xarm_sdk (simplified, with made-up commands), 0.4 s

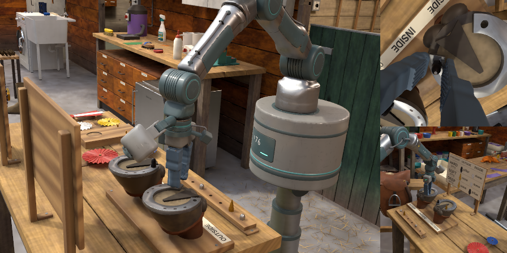R 633 309 135, 0 -1 -100, 76 64 -1, 22. Base. Camera 1004 1180 622, -40 -85 -34, -91 40 5
arm.set_servo_cartesian([632.8, 309.1, 135.3, -179.7, 0.5, 130.1])
arm.set_gripper_position(212)
base.move(0.0, 0.0, 0.0)

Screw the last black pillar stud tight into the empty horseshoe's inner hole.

arm.set_servo_cartesian([625.0, 312.6, 135.7, -179.8, 0.0, 183.4])
base.move(0.1, 0.0, 0.0)
